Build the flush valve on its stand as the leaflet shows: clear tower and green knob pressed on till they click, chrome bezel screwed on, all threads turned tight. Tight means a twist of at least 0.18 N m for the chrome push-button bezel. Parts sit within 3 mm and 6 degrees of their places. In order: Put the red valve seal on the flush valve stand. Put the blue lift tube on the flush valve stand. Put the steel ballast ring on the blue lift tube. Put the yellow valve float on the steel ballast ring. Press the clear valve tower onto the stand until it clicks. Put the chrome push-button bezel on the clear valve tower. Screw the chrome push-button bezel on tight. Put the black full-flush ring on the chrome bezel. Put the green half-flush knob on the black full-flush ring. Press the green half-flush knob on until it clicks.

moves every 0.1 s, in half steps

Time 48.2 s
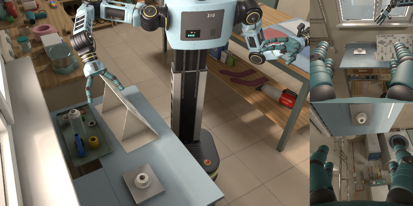C540 R437665461530584455588495548112t519434631i519566631m481566631r481434631e421613562 L620643497412507454454502589112t519566631i519434631m481434631r481566631e634687570

R230602795617492592500e518482562
R281550789611498573500e517484551
R331512763601504554500e517486545
R379490723585508539500e514490534
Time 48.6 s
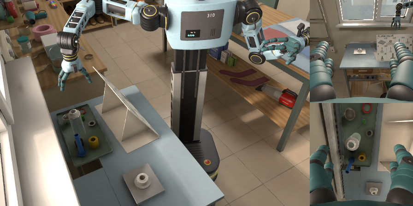C540 R396679507487599511586505551112t519434631i519566631m481566631r481434631e424610573 L619643497412507454454502589112t519566631i519434631m481434631r481566631e634687570

R418480675567508526500e510494524
R452482618548508517500e506498514
R477488567
R490494530
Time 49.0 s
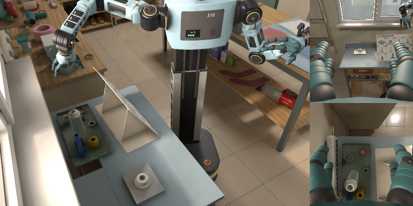C540 R384676530477589540587500549112t519434631i519566631m481566631r481434631e426609577 L620643497412507453453502589112t519566631i519434631m481434631r481566631e634687571

hold
hold
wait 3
R503498500
hold
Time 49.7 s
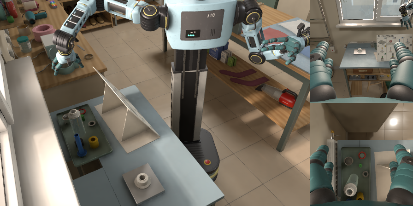C540 R384676532477588542588500548112t519434631i519566631m481566631r481434631e426609577 L619643497412507453453502588112t519566631i519434631m481434631r481566631e634687570

R504496501
hold
hold
hold
R501504501501502501500t500502500i500498500m500498500r500502500
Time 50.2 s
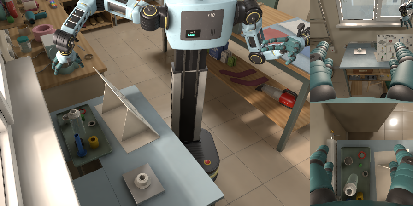C540 R384675532477588542588500548112t519434631i519566631m481566631r481434631e426609577 L620643497412507453453502588112t519566631i519434631m481434631r481566631e634687570

R501512501501506501500t500512500i500488500m500488500r500512500
R501530501501512501500t500512500
R503546503501516501500t500511500i500489500m500489500r500511500
R503560503501518499500t500511499i500490499m500490499r500510499
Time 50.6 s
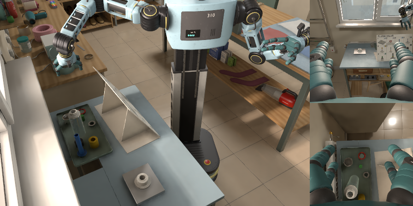C540 R384679532478587544590500544092t519447631i519554631m481554632r481446631e425609575 L620643497412507453453502588112t519566631i519434631m481434631r481566631e634687570

R501566504500520500500t500511500i500489500m500489500r500511500
R503568503501520501500t500511500i500489500m500489500r500511500
R503568503501520501500t500505500i500495500m500495500r500505500
R503566503501520501500t500504500i500496500m500496500r500504500
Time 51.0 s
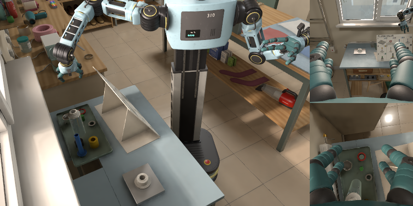C540 R384691532484587547594500533068t519459631i519543631m481543631r481457631e423612570 L619643497412507453453502588112t519566631i519434631m481434631r481566631e634687570

R503566503501520501500t500501500i500499500m500499500r500501500
R503566503501520501500t500507499i500489499m500489499r500511499e490528473
R501568504500520500500t500501500i500497500m500497500r500503500
R501568504500520500500t500507499i500489499m500489499r500511499
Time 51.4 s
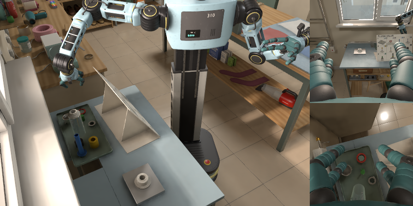C540 R385702533489586550598500522057t519464631i519537631m481537631r481463631e421616564 L620643497412507453453502589112t519566631i519434631m481434631r481566631e634687570

R501566504501520501500t500497500i500502500m500502500r500498500
R503566503501520501500
R503566503500520503500
R503566503499520501500
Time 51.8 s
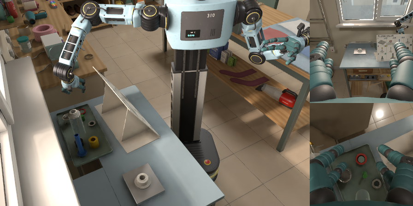C540 R385713533495585552599500511061t519461631i519538631m481538631r481462631e420621558 L619643497412507453453502588112t519566631i519434631m481434631r481566631e634687570

R503566503500522500500
R503566503500522500500
R503568503501522501500
R503568503501520501500
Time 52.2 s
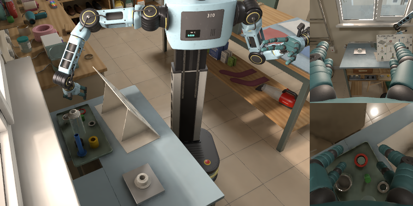C540 R385724534502585552600499498062t519461631i519539631m481538631r481461631e419626549 L619643497412507453453502588112t519566631i519434631m481434631r481566631e634687570

R503568503501520501500
R501566504500520500500
R501564504499520501500
R501558504499518501500
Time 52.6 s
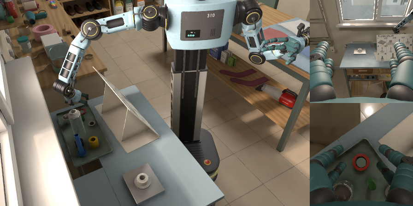C540 R386735534508585553599499486062t519461631i519539631m481538631r481461631e421634540 L619643497412507453453502588112t519566631i519434631m481434631r481566631e634687570

R501548501500514503500
R501530501
R501514501499504501500
hold
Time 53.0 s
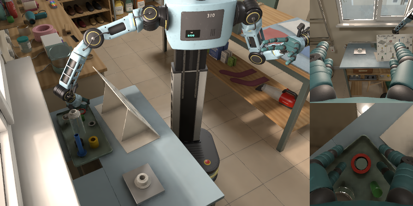C540 R386742534511584552598500480062t519461631i519539631m481539631r481461631e423640536 L619643497412507453453502588112t519566631i519434631m481434631r481566631e634687570

hold
R501498501500500500500
hold
hold
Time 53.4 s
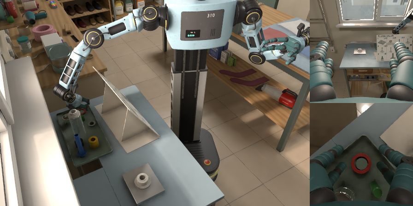C540 R386742534511585552598500480062t519461631i519539631m481539631r481461631e423640536 L619643497412507453453502588112t519566631i519434631m481434631r481566631e634687570

hold
R501512504
R501524504
R501532504
R500530503
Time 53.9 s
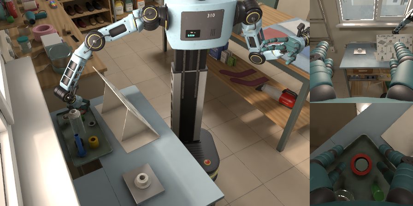C540 R386745534511585552598500480062t519461631i519539631m481539631r481461631e424643534 L619643497412507453453502588112t519566631i519434631m481434631r481566631e634687570

R501520501
hold
hold
hold
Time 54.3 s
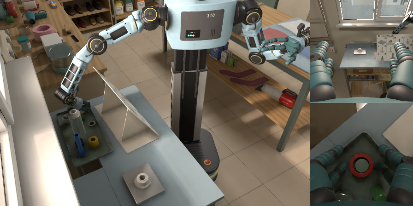C540 R386748534511585552598500480062t519461631i519539631m481539631r481461631e426646533 L619643497412507453453502589112t519566631i519434631m481434631r481566631e634687570

hold
Rt500512500i500489500m500489500r500511500
Rt500504500i500495500m500495500r500505500
Rt500503500
Rt500505500i500495500m500495500r500505500
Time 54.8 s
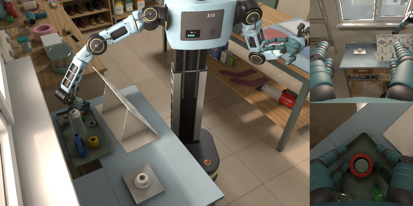C540 R386748534511585552598500480051t519467631i519533631m481533631r481467631e426646533 L619643497412507453453502588112t519566631i519434631m481434631r481566631e634687570

Rt500505500
Rt500505500i500495500m500495500r500505500
Rt500501499i500497499m500496499
Rt500503499i500493498m500491498r500509498
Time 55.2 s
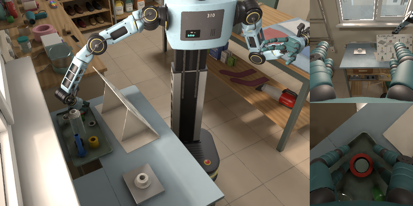C540 R386748534511585552598500480039t519472630i519528631m481530631r481469631e426646533 L619643497412507453453502588112t519566631i519434631m481434631r481566631e634687570

Rt500506499i500489497m500486497r500514497
hold
Ri500494499
Rt500496501i500507502m500497500r500503500
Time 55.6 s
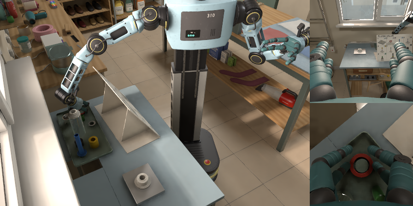C540 R386748534511585552598500480025t519478630i519518628m481529631r481470631e426646533 L619643497412507453453502588112t519566631i519434631m481434631r481566631e634687570

R501488501
R500470500i500508502m500496500r500504500
R497442494m500495500r500505500
R496414484500498500500m500494500r500506500
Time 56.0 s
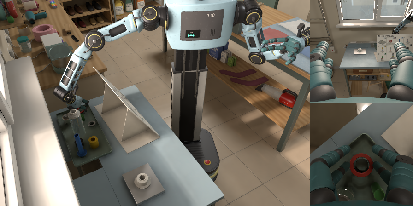C540 R385742534511585552598500480038t519473631i519527631m481530632r481470632e424642534 L619643497412507453453502588112t519566631i519434631m481434631r481566631e634687570

R500392469500492500500r500507499
R509378450501484499500m500493499
R522374435501474499500r500508498
R533378421501466499500m500492498
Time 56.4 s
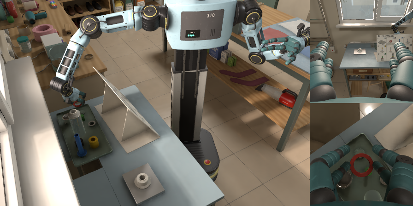C540 R387724525506585553599500490038t519473631i519527631m481530632r481471632e420630543 L619643497412507453453502588112t519566631i519434631m481434631r481566631e634687570

R544388409500458500500r500508498
R551400402500452500500m500491498
R559412400500450500500r500509498
R563424399501448499500m500490498
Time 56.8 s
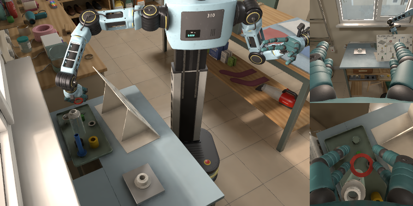C540 R395708510492585552599500516038t519473631i519527631m481530632r481471631e420626547 L619643497412507453453502588112t519566631i519434631m481434631r481566631e634687570

R564436400503448500500r500510498
R564446403503448500500m500489497
R566454405500448500500r500511498
R567460409500446500500m500488497
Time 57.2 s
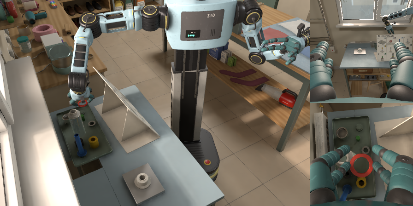C540 R405699494477585548590500543038t519473631i519527631m481530631r481471631e420627541 L619643497412507453453502588112t519566631i519434631m481434631r481566631e634687570

R567466412500446500500r500512498
R564470415500446500500m500488497
R564474417501448499500m500487497e514506443
R563478419501448499500r500513497e516502443
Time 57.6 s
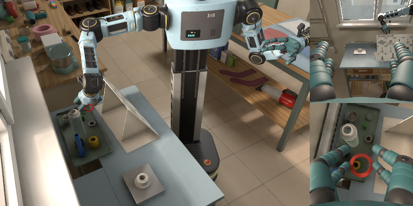C540 R415694480464585539573500568038t519473631i519527631m481529631r481470631e422629533 L620643497412507453453502588112t519566631i519434631m481434631r481566631e634687571

R563482419500448500500m500487497r500514497
R562484420500448500500m500486497
R562488423500448500500r500515497
R562492426499448499500m500485497
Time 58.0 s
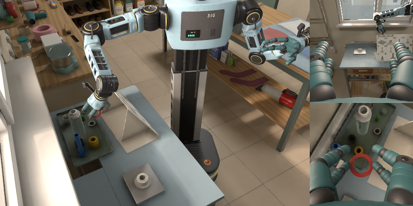C540 R425692466454584528550499586038t519473631i519527631m481529631r481471631e426629524 L620643497412507453453502588112t519566631i519434631m481434631r481566631e634687571

R560494427499448499500
R560498427497446500500r500516496
R559500429497446500500m500484497
R559502429500446500500r500517496
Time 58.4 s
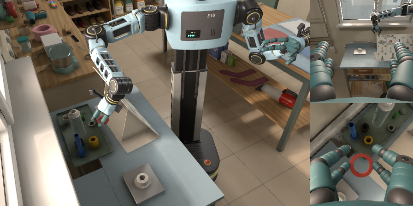C540 R434692454448585512522500597038t519473631i519527631m481529631r481471631e430631516 L620643497412507453453502588112t519566631i519434631m481434631r481566631e634687571

R557506430500448500500m500483497
R557508433500448500500r500517496
R557512433499448499500r500518496
R556514434497448500500m500482495
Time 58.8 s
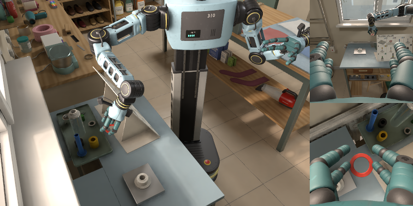C540 R444693442447585498493499600038t519473631i519527631m481529632r481471631e435632509 L620643497412507453453502588112t519566631i519434631m481434631r481566631e634687571

R555518436499446499500e527498467
R556522437499446499500r500519495e527502470
R556526437499446499500m500481495
R556530437499448499500
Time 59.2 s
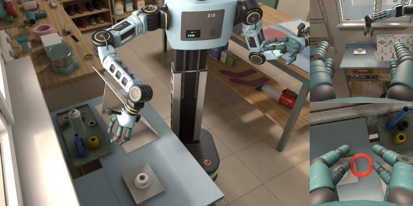C540 R453697431450585482464499593038t519473631i519527631m481529632r481471631e439632504 L620643497412507453453502588112t519566631i519434631m481434631r481566631e634687571

R553536440499448499500r500520495
R555542442497448500500m500480494
R553552443497446500500r500521494
R555560444497446500500
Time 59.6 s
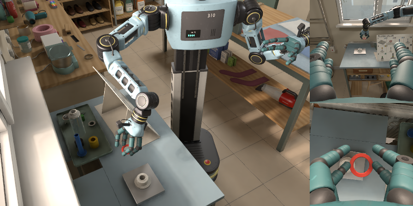C540 R463704421457585468439499579038t519473631i519527631m481529632r481471631e444635500 L620643497412507453453502588112t519566631i519434631m481434631r481566631e634687571

R556576446499446499500m500480494
R556594449499448499500m500479494r500522494
R551608457499456499500
R542612471497466497500m500479493
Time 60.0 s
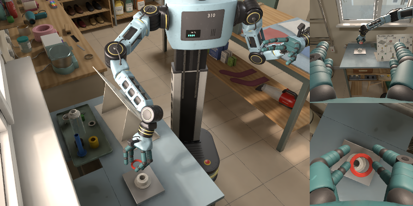C540 R472719412467585458420498560038t519473631i519527631m481529632r481471631e452641496 L620643497412507453453502588112t519566631i519434631m481434631r481566631e634687571

R528602486497476497500r500523493
R517582497m500478493
R507554501r500524493
R501528504499498499500
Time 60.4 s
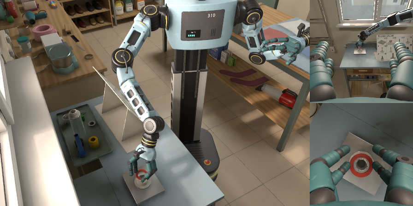C540 R475732411471585455415500553038t519473631i519527631m481529631r481471631e458648495 L620643497412507453453502588112t519566631i519434631m481434631r481566631e634687571

Rm500477493
hold
R499500501r500525492
hold
Rm500476492
Rr500526492
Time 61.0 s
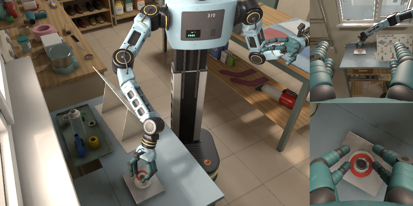C540 R475733411472585455415500553038t519473631i519527631m481529631r481471631e459649495 L620643497412507453453502588112t519566631i519434631m481434631r481566631e634687571

R500500503
R500506506m500475492
R501514507r500527491
R500518506
R500520503
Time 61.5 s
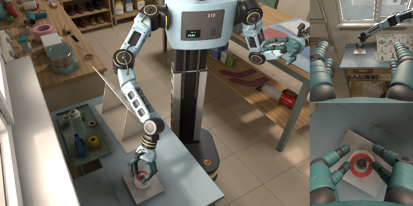C540 R475735412472585455415500553038t519473631i519527631m481529631r481471631e459650495 L620643497412507453453502588112t519566631i519434631m481434631r481566631e634687571

R500518503m500474492r500528491
R500516503
Rm500474491
R500504503r500528490
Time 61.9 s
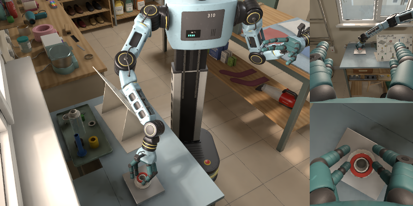C540 R476738412472585455415500553038t519473631i519527631m481529631r481471631e461651495 L620643497412507453453502588112t519566631i519434631m481434631r481566631e634687571

Rm500473491r500529490
hold
hold
Rt500490500i500510500m500483494r500519494
Rm500485495r500517494
